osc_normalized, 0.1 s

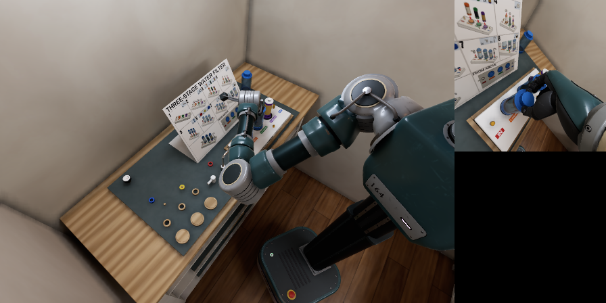R 118 -564 187, 0 0 -100, -65 -76 0, 37, tips 14 22 125, 21 69 126, 4 79 125, -13 63 121, -28 65 109. Base. Camera 480 54 954, -22 -52 -82, -92 39 0

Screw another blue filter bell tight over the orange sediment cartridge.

[0.000, 0.000, 0.000, 0.000, 0.000, 0.000, 0.55, 0.004, 0.007, -0.004, 0.000, 0.000, 0.000, 0.000, 0.000, 0.000, 0.000, 0.000, 0.000, 0.000, 0.000, 0.000, 0.000, 0.000, 0.000]
